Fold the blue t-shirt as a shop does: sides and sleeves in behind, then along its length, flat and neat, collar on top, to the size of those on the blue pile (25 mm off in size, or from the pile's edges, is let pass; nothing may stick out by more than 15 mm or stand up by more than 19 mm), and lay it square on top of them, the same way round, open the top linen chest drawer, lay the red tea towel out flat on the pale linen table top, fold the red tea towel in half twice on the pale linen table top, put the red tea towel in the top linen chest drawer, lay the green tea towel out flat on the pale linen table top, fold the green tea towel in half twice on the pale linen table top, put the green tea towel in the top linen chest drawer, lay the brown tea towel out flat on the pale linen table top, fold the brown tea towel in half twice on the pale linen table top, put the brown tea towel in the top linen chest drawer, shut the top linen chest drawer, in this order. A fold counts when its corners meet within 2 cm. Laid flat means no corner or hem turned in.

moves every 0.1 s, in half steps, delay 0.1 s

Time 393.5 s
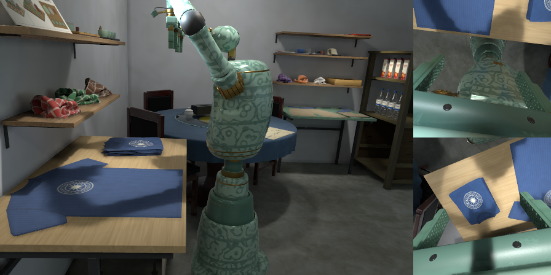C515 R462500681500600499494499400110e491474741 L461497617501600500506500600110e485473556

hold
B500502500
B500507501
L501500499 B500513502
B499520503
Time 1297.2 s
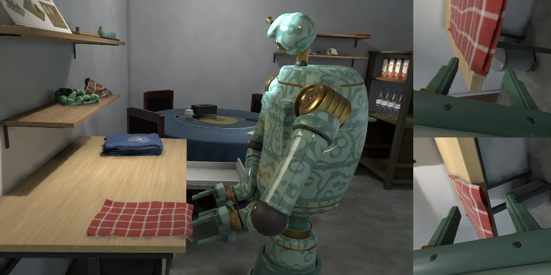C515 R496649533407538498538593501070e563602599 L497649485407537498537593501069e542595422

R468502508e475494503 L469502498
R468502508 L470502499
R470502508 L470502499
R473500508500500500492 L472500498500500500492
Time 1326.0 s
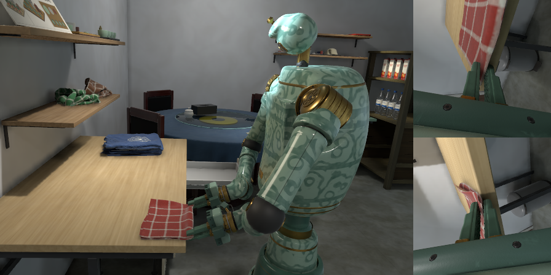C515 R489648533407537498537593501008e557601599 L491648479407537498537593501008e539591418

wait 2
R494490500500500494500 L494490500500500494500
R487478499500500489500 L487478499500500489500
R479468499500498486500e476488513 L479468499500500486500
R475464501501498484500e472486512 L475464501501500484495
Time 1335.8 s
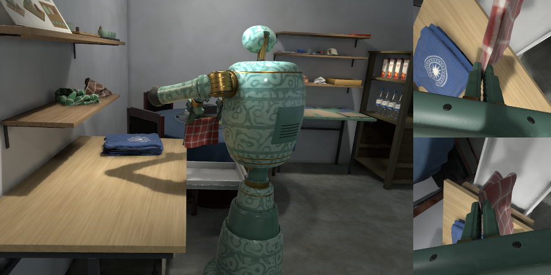C515 R523598724472588538553547429005e597590711 L480598691472588538553547429005e444552619

hold
hold
hold
hold
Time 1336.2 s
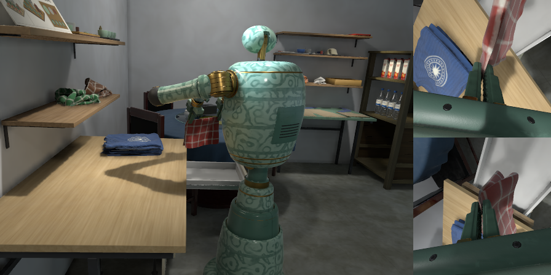C515 R523598724472588538553547429005e597590711 L480598691472588538553547429005e444552619

hold
hold
hold
hold
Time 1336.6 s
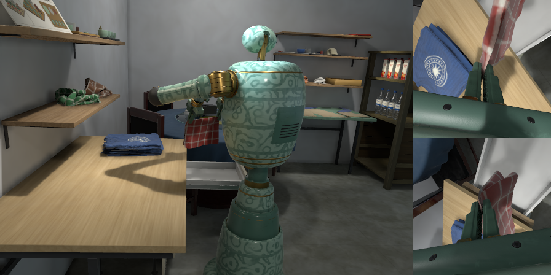C515 R523598724472588538553547429005e597590711 L480598691472588538553547429005e444552619

hold
hold
hold
hold
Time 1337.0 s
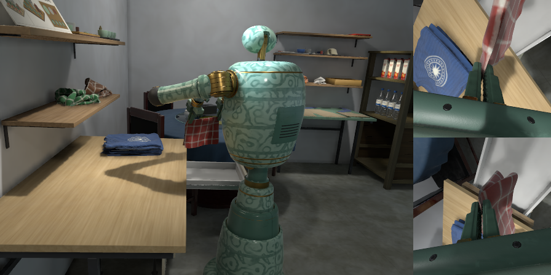C515 R523598724472588538553547429005e597590711 L480598691472588538553547429005e444552619

hold
hold
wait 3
R497500506499494499500 L503500497499494499500
R492502514497488497500 L506502497496488499500
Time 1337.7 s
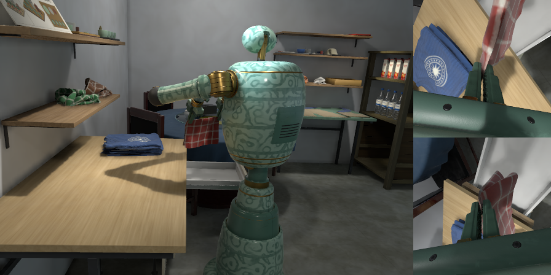C515 R522598724472588537553547429005e597590711 L480598691472588538553547430005e445551619

R489502520497484497500 L507502498496484499500
R488502522497482497500 L507502498496482499500
R485502522497482497500 L510504498496480496500
R482502525496480496500 L511504497494480494500
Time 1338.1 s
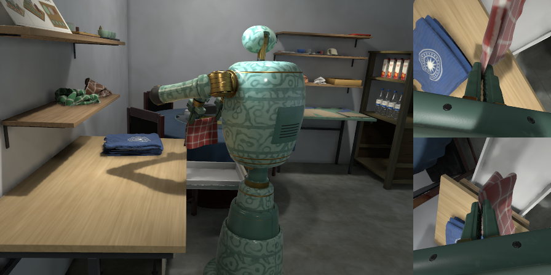C515 R520599728470590532563543435005e597588713 L481599691469590532562544436005e446550624

R481502526496478496500 L513504498494478494500
R479504527496476496500 L513504498494476494500
R478506526496476496500 L516506498496476493500
R477504527496474493500 L517506500494474492500
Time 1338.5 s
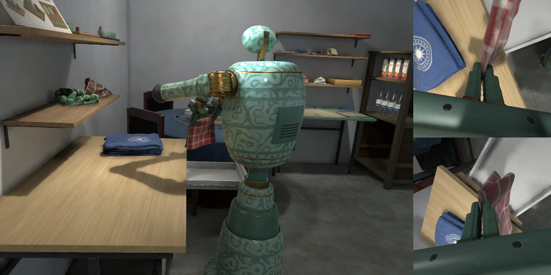C515 R516600734469592523574539445005e595585716 L484600691469592523574539445005e449548629

R474504528496474493500 L518506501494474492500
R474504528496474493500 L517504502496474493500
R472504526498472493500 L518504504497472492500
R472504523498472493500 L520504505497472489500
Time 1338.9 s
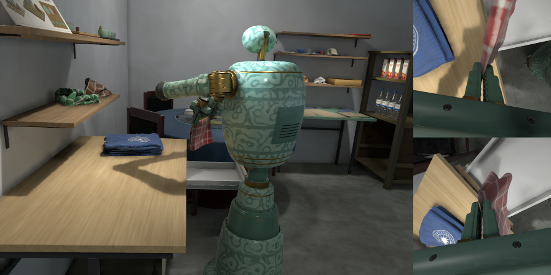C515 R510602740471595513586532459005e589580718 L487602691470594514585533460005e452546635

R471504522498472493500 L520506505497472489500
R472504521498474493500 L519506507497474492500
R474504519500476492500 L519506507498476493500
R475504518500476492500 L520504508498476493500
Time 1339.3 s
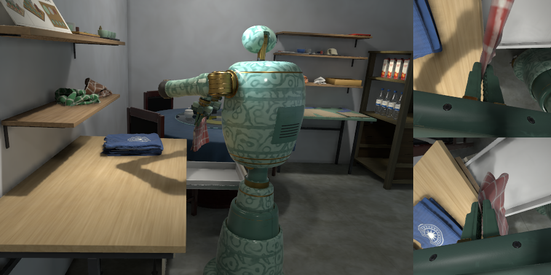C515 R504603745474596506594526477005e581574719 L491603693474596506594526477005e454544639

R475504515501476493500 L519504509500476492500e512504514
R476504513500478494500 L516504509500478492500e512508511
R478504512500480494500 L514504508500480492500
R479502510501482496500 L514502508500482494500
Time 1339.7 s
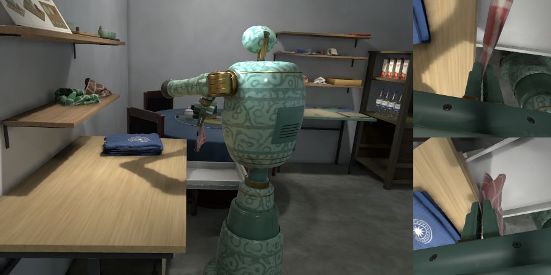C515 R499604748479598501597521493005e574568719 L495604695479598501598521493005e457545642

R483502509503486494500 L513502507501484496500
R487502507501488496500 L511502505501488496500
L507500504500492497500
R497498500
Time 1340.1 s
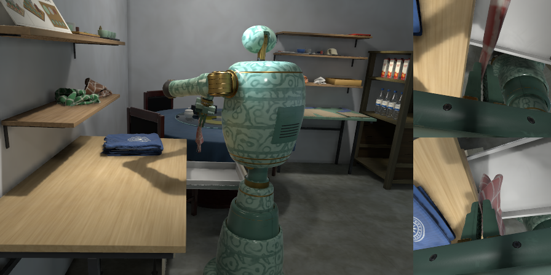C515 R495605750482598499598518503005e569564718 L497605696483598499598517503005e458545644

hold
R501498499501498499500 L500500497
hold
hold
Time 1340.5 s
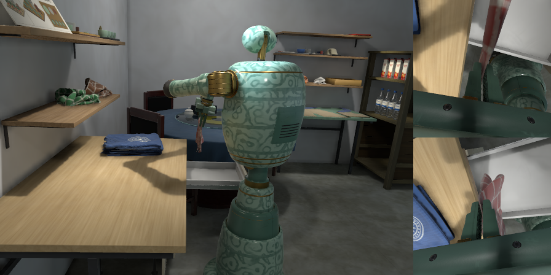C515 R495605750483599500598517504005e569563718 L497605696483598499598517504005e458545644

hold
R500502500 L500500500
R500510500e499516499 L500510500e497496503
R500522500e499532501 L501524499e495498509
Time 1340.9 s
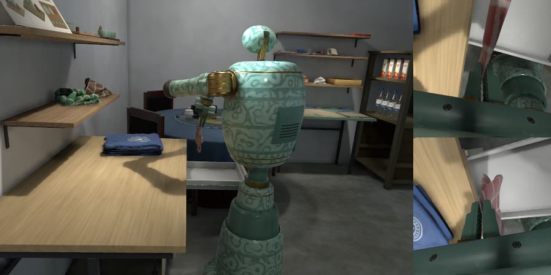C515 R495605750483599500598517504005e568564718 L497605696483598499598517504005e458545644

R500536500e500546506 L501536499e493508510
R500546500499500499500e502552507 L501544501e492518512
R501556499e503558508 L500552500499500499500e493526513
R501556499e504558510 L500554500e493530513
